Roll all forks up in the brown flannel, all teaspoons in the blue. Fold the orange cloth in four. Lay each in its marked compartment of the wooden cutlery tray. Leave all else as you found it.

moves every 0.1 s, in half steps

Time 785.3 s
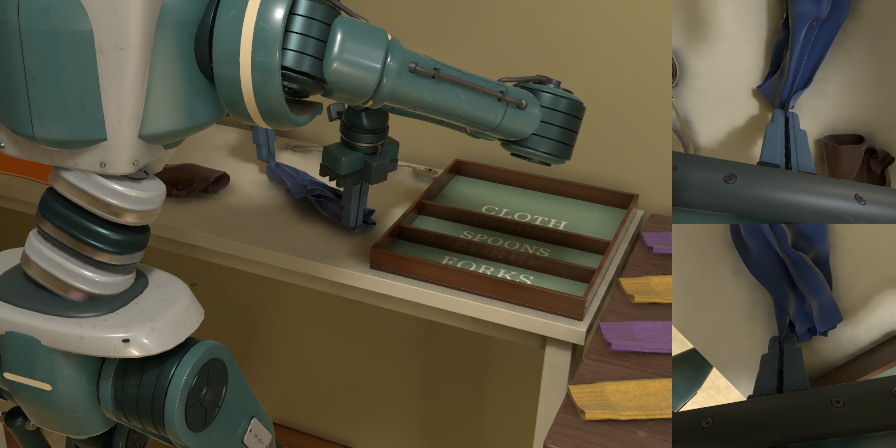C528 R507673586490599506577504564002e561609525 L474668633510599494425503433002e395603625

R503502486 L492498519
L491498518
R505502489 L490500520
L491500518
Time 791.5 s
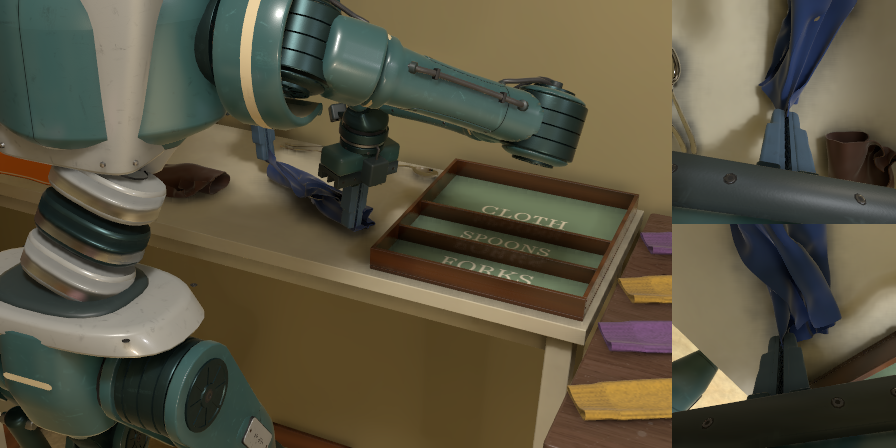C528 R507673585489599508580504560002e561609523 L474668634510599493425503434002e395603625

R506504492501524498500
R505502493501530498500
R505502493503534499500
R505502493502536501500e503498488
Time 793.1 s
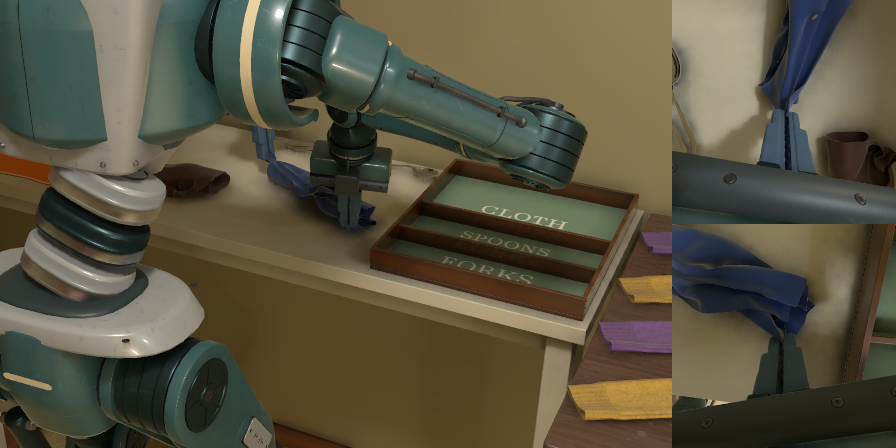C528 R507673585499597525598505483002e560614518 L474668634510599493425503434002e395603625

hold
hold
hold
hold
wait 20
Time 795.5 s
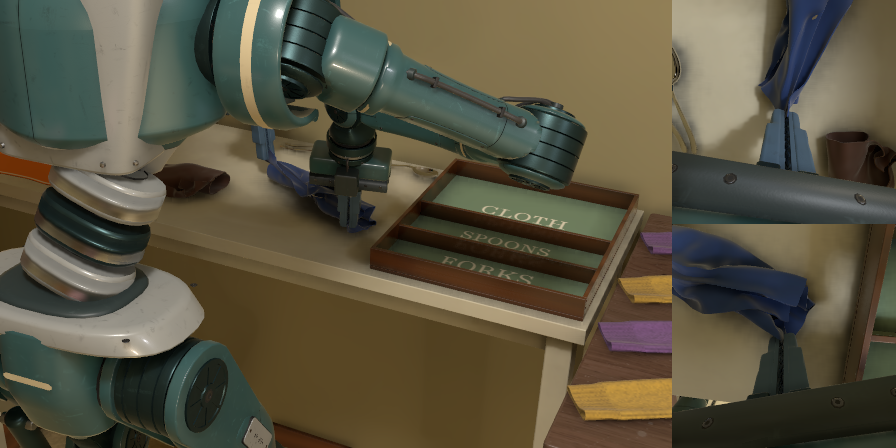C528 R507673585499597525598505483002e560614518 L474668634510599493425503434002e395603625

R507504494496496498500 L494498510
R507504494494490498500 L495498507
R506504496493482495500 L499496502
R504506500492474494500 L501496498
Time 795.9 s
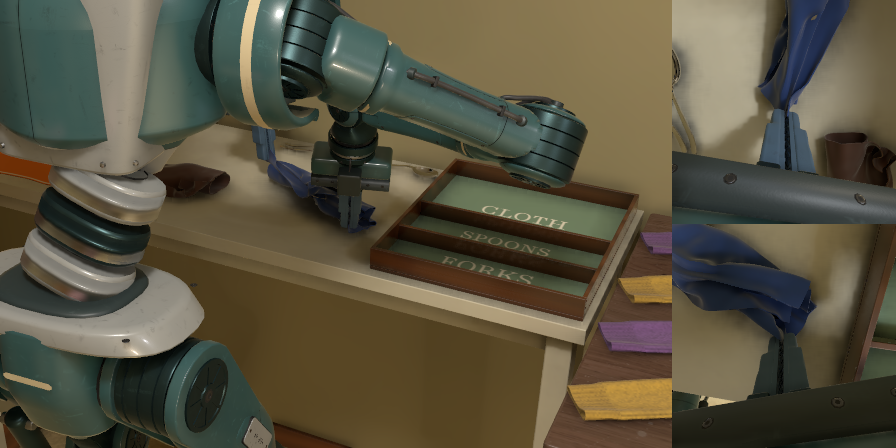C528 R507673585498597523600504491002e560613519 L474668633510599494426503433002e395603625

R502506501491468496500 L505496493
R501504503491466496500 L508496490
R500504504493466497500 L511496489
R498504504494466498500 L513496490
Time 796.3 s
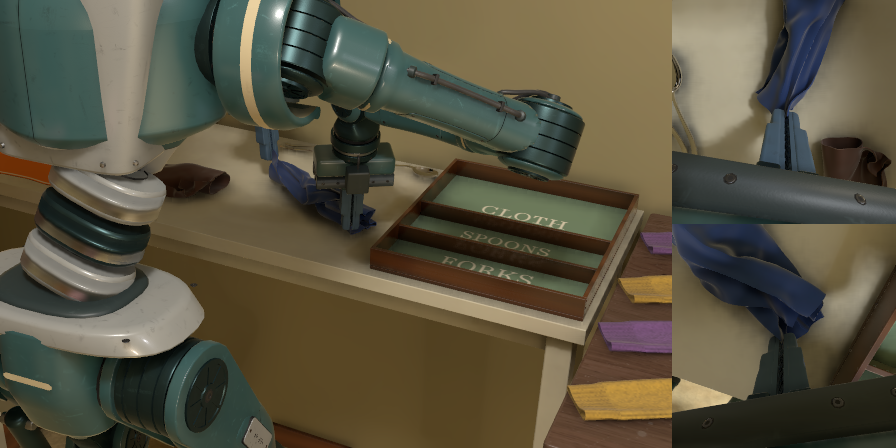C528 R507675586496599516599501516002e560612522 L476667631509599495426503433002e396602624

R499502502494468500500 L513498495500506500500
R500502500494472500500 L515500500500512500500
R500502500495472502500 L518500503499518502500
R500500500495472502500 L519500506499526502500
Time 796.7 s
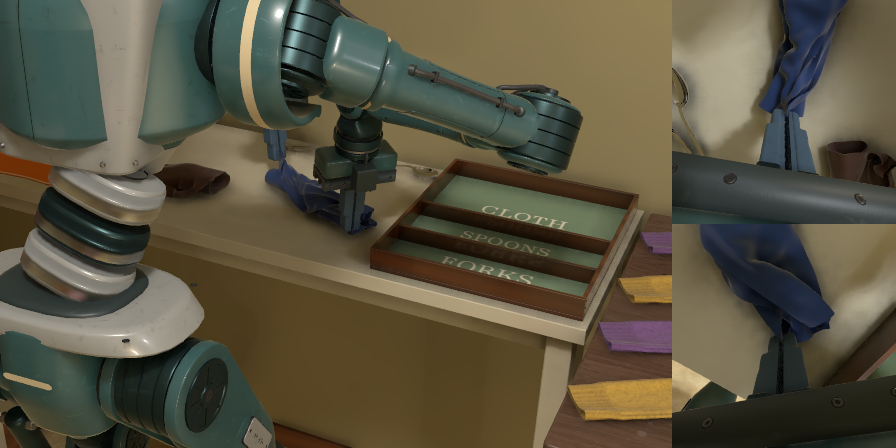C528 R507675586493599511592503538002e560611524 L479667631508599494420503439002e401602624

R502502501495474502500 L520502510497532501500
R500502500496476500500 L520502510497532501500
R500502500496482500500 L522502509499532502500
R500500500497488501500 L522502509499530502500
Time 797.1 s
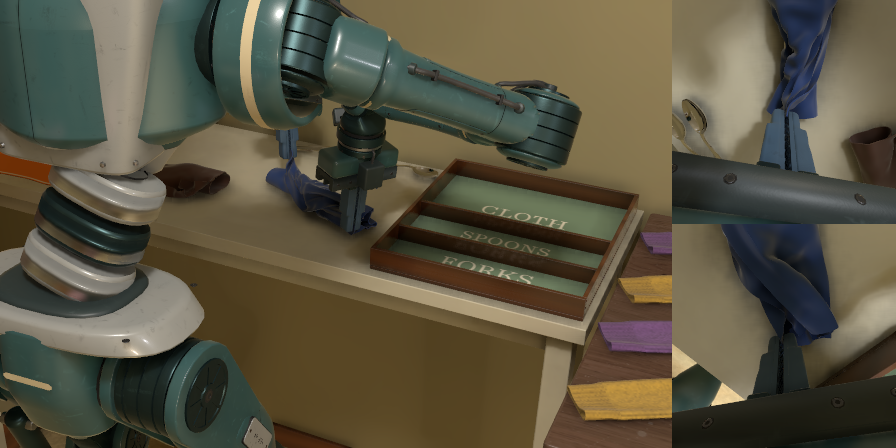C528 R507676586491599506584505554002e560611526 L483667633505599491408501460002e408602622

L522508509498528504500
L524514505498526506500
L526518504497524507500
L526520506497524507500
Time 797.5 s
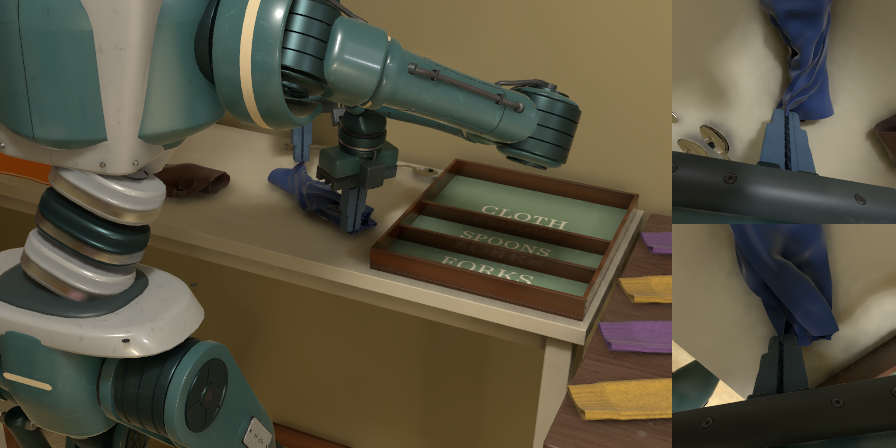C528 R507675586490599505583505556002e560611526 L489670634498599488402496480002e420602617

L520518504498518506500
L514514502500512504500
hold
L502502501500502500500
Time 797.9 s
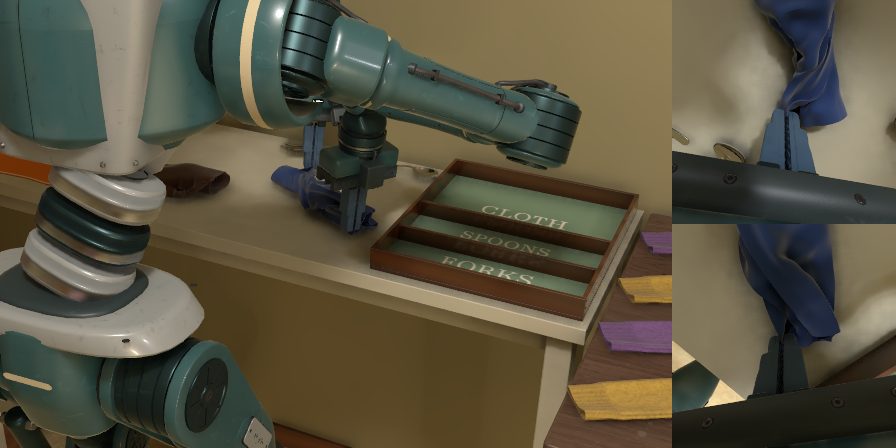C528 R507675586490599505583505555002e560611526 L492673635493599487401492490002e429603611

hold
hold
hold
hold
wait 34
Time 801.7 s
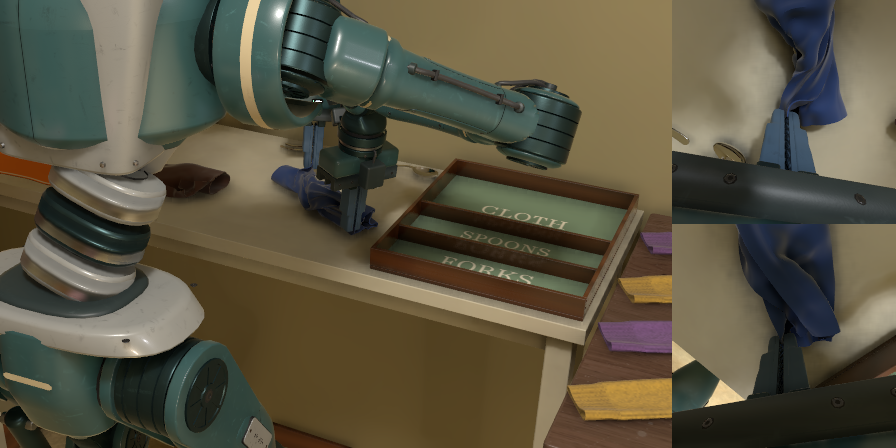C528 R507675586490599505583505555002e560611526 L492673635494599487401492490002e429603611

hold
hold
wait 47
R506500502500496500500
R510500506501492498500 L502500501
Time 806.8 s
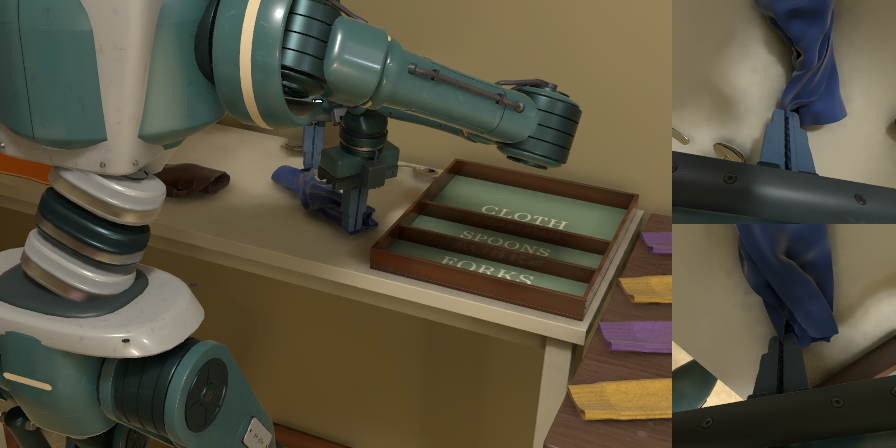C528 R508675587490599505582505557002e560611526 L492673635494599487401492490002e429603611

R516500513501488498500 L502502501503498499500
R523500518500484500500 L502502501504496500500
R528498522502480501500e504486506 L500504500504494500500
R529498525503478499500 L503502499503494499500
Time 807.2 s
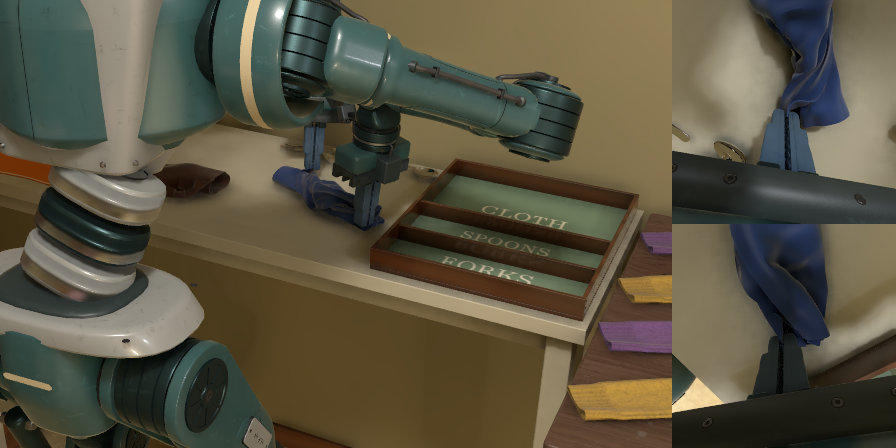C528 R513675591490599505574504567002e560609527 L492673635495599490401493486002e428603611

R527498524503480499500 L502504501503494497500
R524498525503480499500 L503504499505494498500
R522500526503480499500 L503504499505494498500
R520502530503480499500 L502502501504494500500
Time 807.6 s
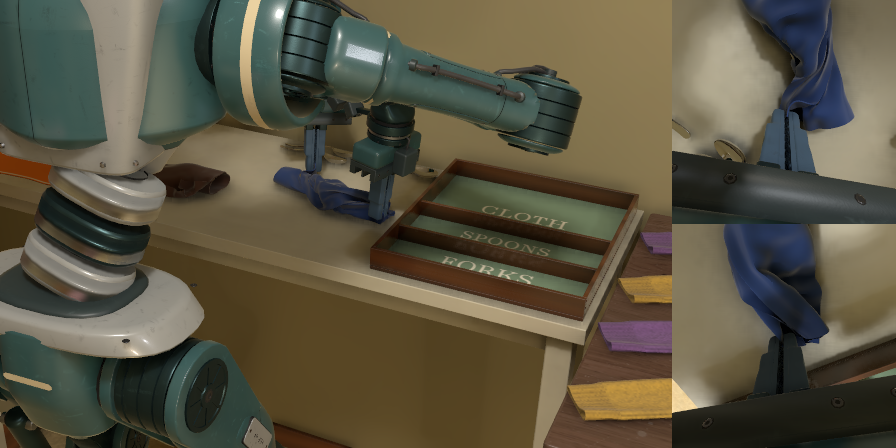C528 R518675596490599505563502578002e560608529 L493674635497600493402495481002e426603612

R519502532503478499500 L502504501503494499500
R519500534503478499500 L503504499503494497500
R519500532501480498500 L502502501504496500500
R516502528501482498500 L502502501504496500500
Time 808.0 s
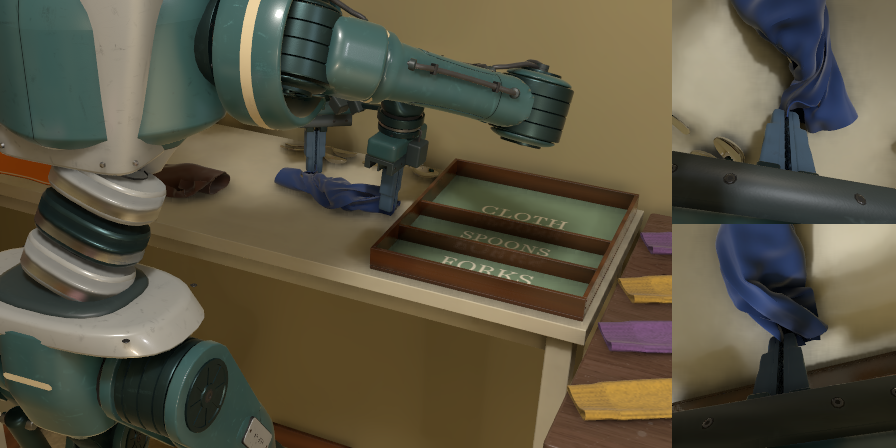C528 R522675603490599505551501586002e559607533 L493675635498600495403497478002e425604613

R513502521503488499500
R508500512503492499500
R504500506
R501500503500498500500 L500500500500498500500
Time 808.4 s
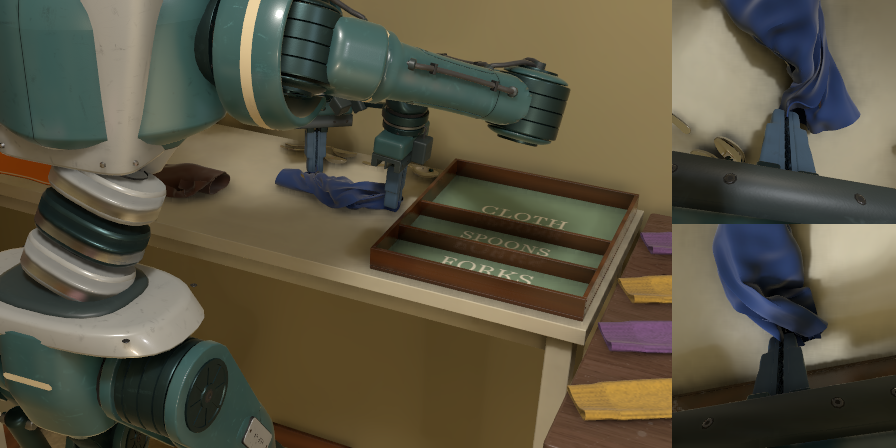C528 R524675606490599505545500590002e558607535 L493675635498600496403497476002e425604613

hold
R500500500
hold
L500500500500500500510
L500500500500500500507
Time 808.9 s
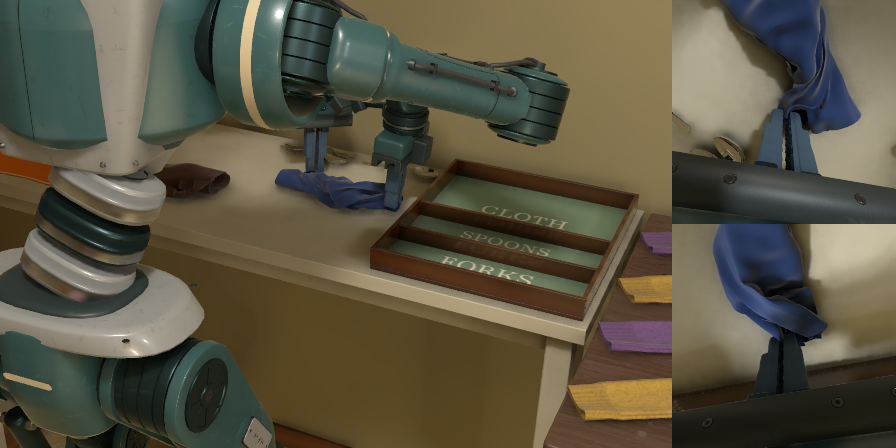C528 R524675606490599505544500590002e558607535 L493675635498600496403497475009e425604613

L500498500500500500513
L500496500e501490503
L499494502500500500512
L497486501499496497500
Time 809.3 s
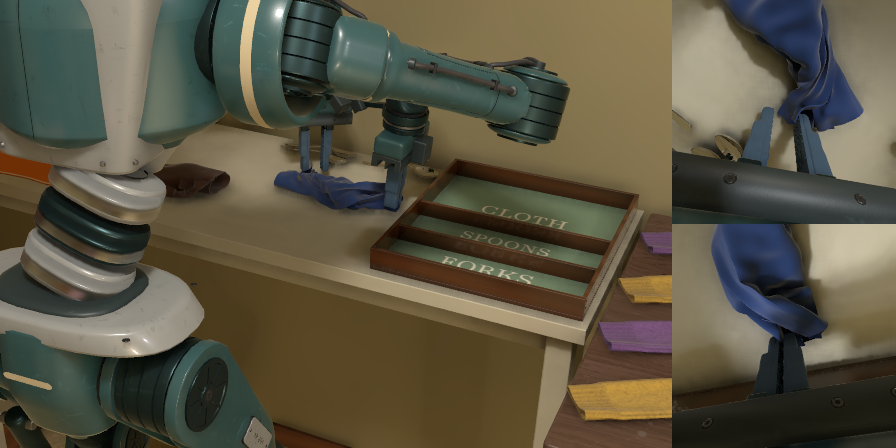C528 R524675606490599505544500590002e558607535 L493674635498600496403497475022e425602613

L493478501499488493500
L487468501497480490500
L483462499498476488504
L485466500497478490500
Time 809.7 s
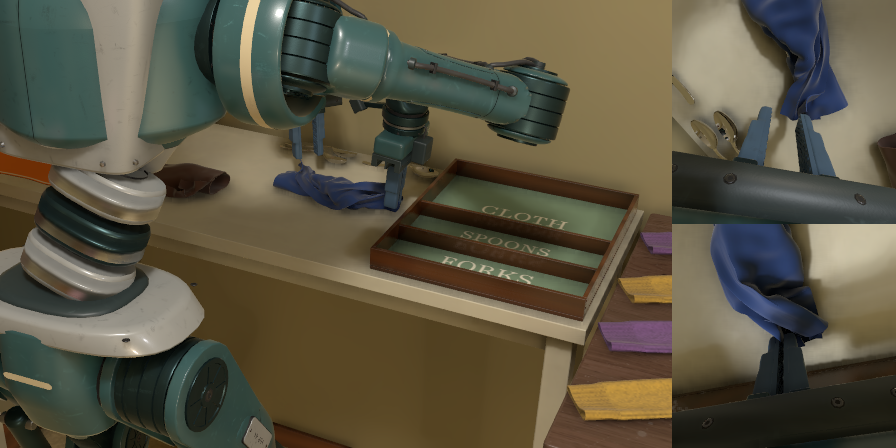C528 R524676606490599505544500590002e558607535 L490666635507600496408504461026e416600619

L488474502497484492500
hold
hold
hold
